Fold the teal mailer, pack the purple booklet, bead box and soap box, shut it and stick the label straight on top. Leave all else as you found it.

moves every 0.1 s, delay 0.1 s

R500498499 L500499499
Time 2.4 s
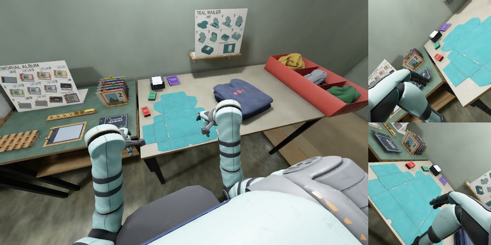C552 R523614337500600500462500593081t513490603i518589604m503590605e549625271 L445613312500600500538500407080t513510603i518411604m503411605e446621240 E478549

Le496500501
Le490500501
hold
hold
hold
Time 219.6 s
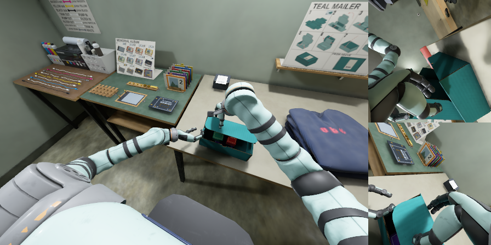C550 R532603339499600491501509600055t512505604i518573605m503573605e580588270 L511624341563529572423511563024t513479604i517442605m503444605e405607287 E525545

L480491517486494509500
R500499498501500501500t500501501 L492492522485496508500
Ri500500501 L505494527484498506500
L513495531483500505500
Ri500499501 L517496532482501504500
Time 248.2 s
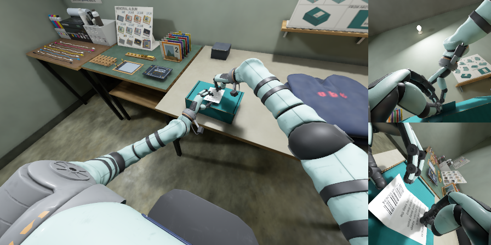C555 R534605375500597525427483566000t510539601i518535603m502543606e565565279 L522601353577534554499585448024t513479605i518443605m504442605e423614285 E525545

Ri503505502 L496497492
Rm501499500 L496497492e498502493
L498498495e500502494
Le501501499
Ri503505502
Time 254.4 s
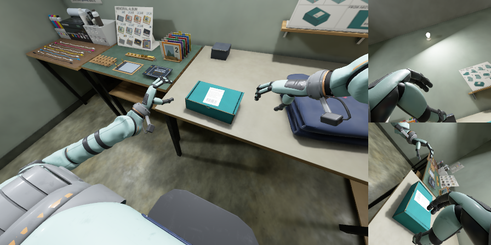C555 R562578322499597525426483565052t512507605i517571605m503571605e620562241 L480578343577533554500586449051t512493605i518429605m504429605e383591270 E525545

hold
hold
L499498498
hold
hold
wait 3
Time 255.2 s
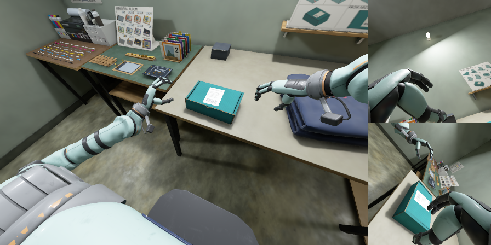C555 R562578322499597525426483565052t512507605i517571605m503571605e620562241 L480578343577533554500586449051t512493605i518429605m504429605e383591270 E525545

hold
hold
hold
hold
hold
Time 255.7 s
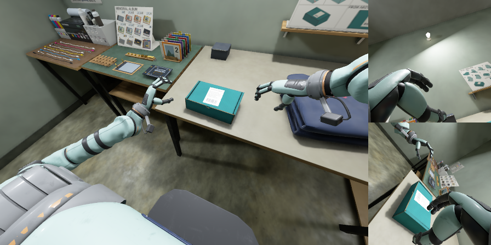C555 R562578322499597525426483565052t512507605i517571605m503571605e620562241 L480578343577533554500586449051t512493605i518429605m504429605e383591270 E525545

done
